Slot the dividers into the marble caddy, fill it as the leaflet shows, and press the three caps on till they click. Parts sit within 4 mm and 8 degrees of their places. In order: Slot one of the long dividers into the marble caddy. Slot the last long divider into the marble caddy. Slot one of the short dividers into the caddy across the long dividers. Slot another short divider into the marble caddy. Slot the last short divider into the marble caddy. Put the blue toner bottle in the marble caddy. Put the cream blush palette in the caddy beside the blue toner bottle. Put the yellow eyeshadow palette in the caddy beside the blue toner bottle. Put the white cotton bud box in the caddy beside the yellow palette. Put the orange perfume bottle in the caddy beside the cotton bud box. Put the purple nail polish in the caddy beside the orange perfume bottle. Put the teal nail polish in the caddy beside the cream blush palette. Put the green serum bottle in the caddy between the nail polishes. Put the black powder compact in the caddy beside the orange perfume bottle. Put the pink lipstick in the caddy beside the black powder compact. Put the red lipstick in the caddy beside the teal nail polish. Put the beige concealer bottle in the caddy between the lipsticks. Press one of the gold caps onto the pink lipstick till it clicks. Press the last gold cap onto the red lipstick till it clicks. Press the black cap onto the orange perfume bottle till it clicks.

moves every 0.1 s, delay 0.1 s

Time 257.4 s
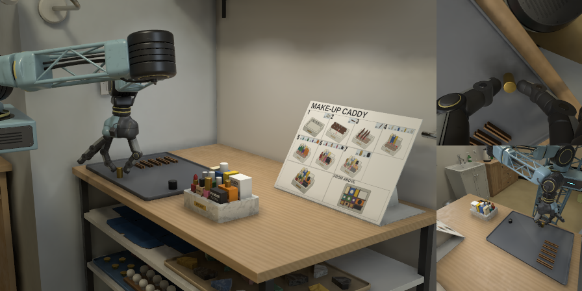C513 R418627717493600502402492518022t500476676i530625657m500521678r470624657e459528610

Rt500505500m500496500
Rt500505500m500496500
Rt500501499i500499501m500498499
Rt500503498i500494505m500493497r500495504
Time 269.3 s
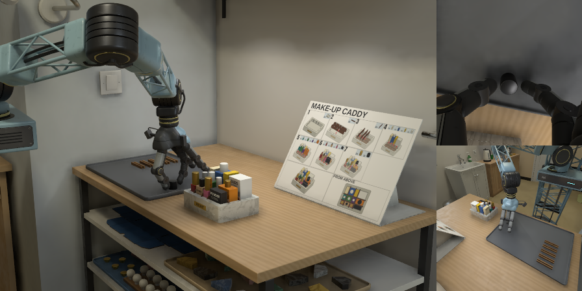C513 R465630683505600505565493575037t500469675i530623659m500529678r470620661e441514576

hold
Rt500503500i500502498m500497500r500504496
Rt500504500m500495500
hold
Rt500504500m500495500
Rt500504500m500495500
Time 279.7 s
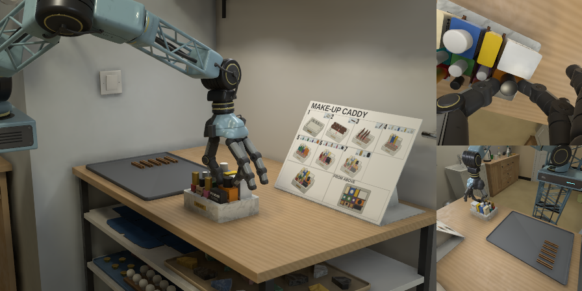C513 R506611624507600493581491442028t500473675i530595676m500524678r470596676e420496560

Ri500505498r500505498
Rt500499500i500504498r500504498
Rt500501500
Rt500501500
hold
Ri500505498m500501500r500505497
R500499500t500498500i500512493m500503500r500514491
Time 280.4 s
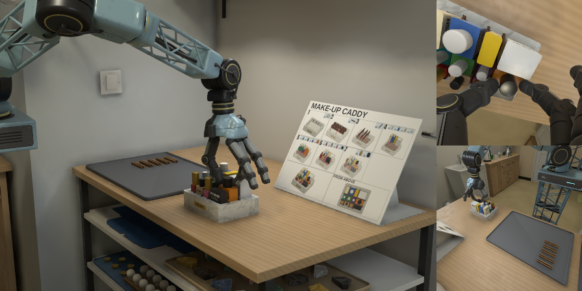C513 R506611624507600493581491442031t500472675i530599674m500526678r470600674e420496560

R500495500t500494500i500515491m500506500r500518488
R500490500t500490501i500515490m500509500r500518488
R499484500t500488501i500512492m500511500r500512491
R499478500t500487500i500509493m500512500r500507494e495490501
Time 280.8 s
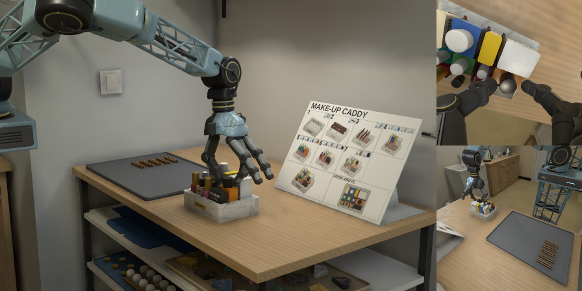C513 R506608624507600493581490442043t500466676i530615664m500532678r470620661e419493560

R500472501t500489500i500507494m500510500r500503497e493488501
R500468500t500493500m500507500e492485502
R500463500r500502499e491483503
R500462500e490483503
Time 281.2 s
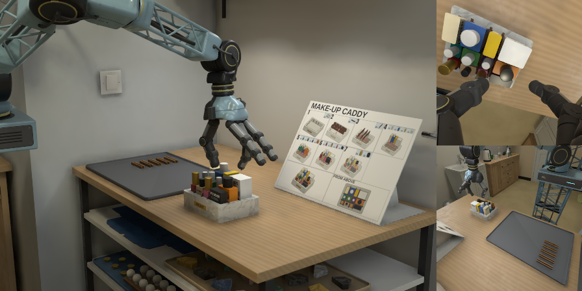C513 R506595624507600493581490442065t500455676i530624657m500543678r470624657e415487561

R500465500e491485504
R500470501e494488504
R500479500e496491503
R500487500e498494502
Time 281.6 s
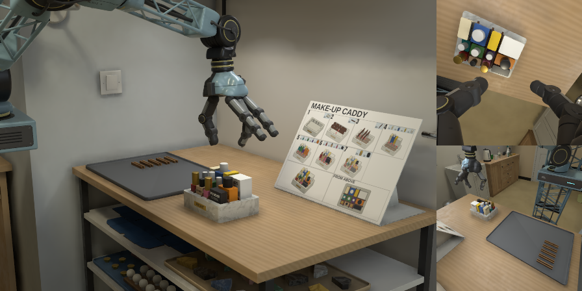C513 R506581624507600493580490441067t500454676i530624657m500544678r470625657e412481562

R500494500e499498501
R500498500
hold
hold
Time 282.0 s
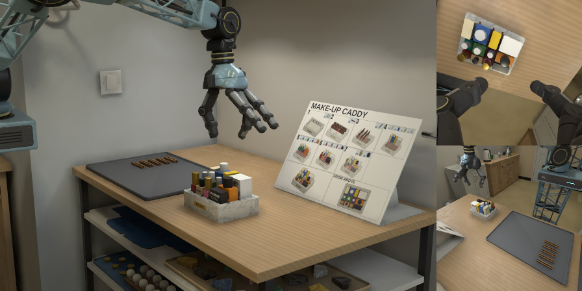C513 R506579624507600493581490441067t500454676i530624657m500544678r470625657e411480562

hold
hold
hold
hold
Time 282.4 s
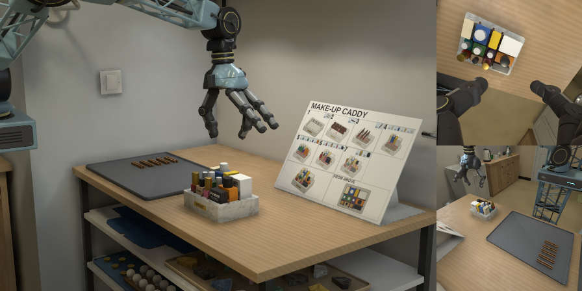C513 R506579624507600493580490441067t500454676i530624657m500544678r470625657e411480562

hold
hold
hold
hold
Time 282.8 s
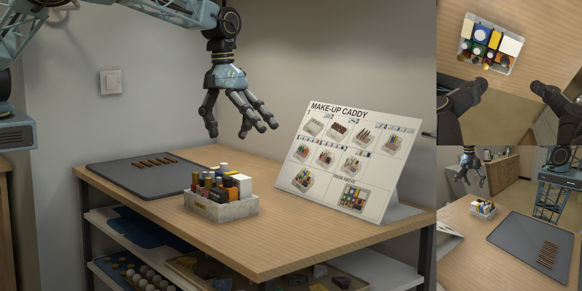C513 R506579624507600493580490441067t500454676i530624657m500544678r470625657e411480562

done
